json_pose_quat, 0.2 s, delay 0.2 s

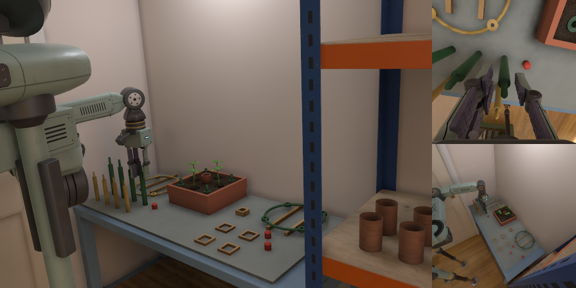R 670 149 127, 0 0 -100, -4 -100 0, 31. Base. Camera -314 -734 543, 83 50 -25, 49 -87 -7
{"arm": {"position": [0.670, 0.149, 0.127], "rotation": [0.000, -1.000, 0.019, 0.001], "gripper": 0.031}, "base": [0.000, 0.000, 0.000]}

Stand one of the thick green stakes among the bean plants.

{"arm": {"position": [0.670, 0.149, 0.110], "rotation": [0.000, -1.000, 0.019, 0.000], "gripper": 0.010}}
